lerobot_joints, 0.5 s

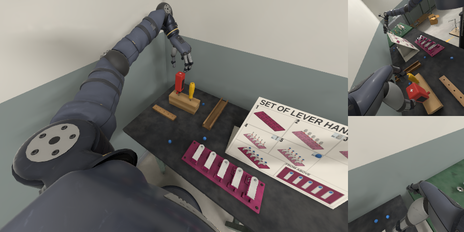R joints 52 62 -12 56 72 -71 36, 617 -614 1128, 38 57 -73, 70 -69 -17, 96, tips 15 -12 123, 21 106 124, 4 106 125, -13 107 122, -28 104 102. L joints 85 44 -60 52 109 -105 -76, 591 340 1142, -3 -1 -100, 3 100 -1, 58, tips 15 -10 125, 24 -83 125, 6 -83 125, -10 -40 66, -22 -39 59. Torso joints 755. Base. Head 35 52. Camera 112 43 1459, 50 35 -79, 57 -82 0
{"right_j1.pos": 51.8, "right_j2.pos": 62.3, "right_j3.pos": -12.5, "right_j4.pos": 56.1, "right_j5.pos": 71.5, "right_j6.pos": -70.9, "right_j7.pos": 36.4, "right_grip.pos": 100, "right_thumb_x.pos": 15.0, "right_thumb_y.pos": -12.0, "right_thumb_z.pos": 123.1, "right_index_x.pos": 21.1, "right_index_y.pos": 105.7, "right_index_z.pos": 124.2, "right_middle_x.pos": 4.0, "right_middle_y.pos": 106.4, "right_middle_z.pos": 125.3, "right_ring_x.pos": -12.5, "right_ring_y.pos": 106.7, "right_ring_z.pos": 121.6, "right_little_x.pos": -28.1, "right_little_y.pos": 104.4, "right_little_z.pos": 102.2, "left_j1.pos": 85.0, "left_j2.pos": 44.5, "left_j3.pos": -59.6, "left_j4.pos": 52.0, "left_j5.pos": 108.9, "left_j6.pos": -105.0, "left_j7.pos": -76.2, "left_grip.pos": 60, "left_thumb_x.pos": 15.0, "left_thumb_y.pos": -10.1, "left_thumb_z.pos": 124.6, "left_index_x.pos": 23.9, "left_index_y.pos": -82.7, "left_index_z.pos": 125.4, "left_middle_x.pos": 6.4, "left_middle_y.pos": -83.3, "left_middle_z.pos": 125.3, "left_ring_x.pos": -9.7, "left_ring_y.pos": -40.4, "left_ring_z.pos": 65.6, "left_little_x.pos": -21.6, "left_little_y.pos": -39.4, "left_little_z.pos": 59.1, "t1.pos": 754.9, "forward.pos": 0.0, "left.pos": 0.0, "turn_left.pos": 0.0, "pan.pos": 35.0, "tilt.pos": 52.1}

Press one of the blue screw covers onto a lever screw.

{"right_j1.pos": 51.8, "right_j2.pos": 62.2, "right_j3.pos": -12.5, "right_j4.pos": 55.9, "right_j5.pos": 71.5, "right_j6.pos": -70.8, "right_j7.pos": 36.3, "right_grip.pos": 100, "right_thumb_x.pos": 14.9, "right_thumb_y.pos": -12.0, "right_thumb_z.pos": 123.1, "right_index_x.pos": 21.1, "right_index_y.pos": 105.6, "right_index_z.pos": 124.2, "right_middle_x.pos": 3.9, "right_middle_y.pos": 106.3, "right_middle_z.pos": 125.3, "right_ring_x.pos": -12.6, "right_ring_y.pos": 106.7, "right_ring_z.pos": 121.6, "right_little_x.pos": -28.2, "right_little_y.pos": 104.3, "right_little_z.pos": 102.2, "left_j1.pos": 82.2, "left_j2.pos": 46.4, "left_j3.pos": -59.9, "left_j4.pos": 67.2, "left_j5.pos": 102.7, "left_j6.pos": -85.0, "left_j7.pos": -44.5, "left_grip.pos": 34, "left_thumb_x.pos": 15.0, "left_thumb_y.pos": -22.6, "left_thumb_z.pos": 124.2, "left_index_x.pos": 23.9, "left_index_y.pos": -70.0, "left_index_z.pos": 125.4, "left_middle_x.pos": 6.4, "left_middle_y.pos": -69.9, "left_middle_z.pos": 125.6, "left_ring_x.pos": -9.7, "left_ring_y.pos": -40.5, "left_ring_z.pos": 65.2, "left_little_x.pos": -21.4, "left_little_y.pos": -39.4, "left_little_z.pos": 59.1, "t1.pos": 755.6, "forward.pos": 0.0, "left.pos": 0.0, "turn_left.pos": 0.0, "pan.pos": 35.0, "tilt.pos": 52.1}
